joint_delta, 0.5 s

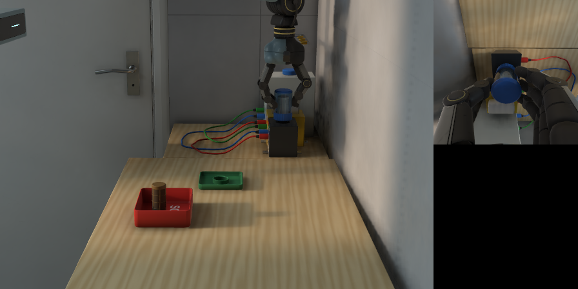R joints -3 72 32 57 -36 59 -149, 905 265 157, 1 1 -100, -100 -5 -1, 44, tips 0 -34 176, 30 26 177, 0 34 178, -30 28 177. Torso joints 713. Base. Camera 953 -1756 585, -11 96 -27, 99 12 0

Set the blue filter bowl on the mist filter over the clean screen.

R461481404503605475972486t500509498i500501500m500492499r500500500 B500500500
